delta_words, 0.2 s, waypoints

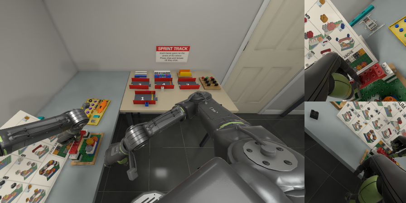R -152 552 164, 1 100 0, -99 1 -11, 27, tips 15 18 125, 15 76 125, 7 44 74, -10 40 66, -21 39 59. L -404 561 288, 1 100 -1, 100 -1 1, 0, tips 15 -42 123, 16 -54 125, 6 -43 74, -10 -40 66, -22 -39 59. Base. Camera 1441, 0 70 72, 100 0 0

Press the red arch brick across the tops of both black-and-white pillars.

R left 1 away 1 tipaway 0 open 1t500500500i500500500m500500500r500500499l501500500 L left 1 down 17 near 4 tipaway 0 open 14t501519503i498486501m500500501r500500500l500500500 B500500500
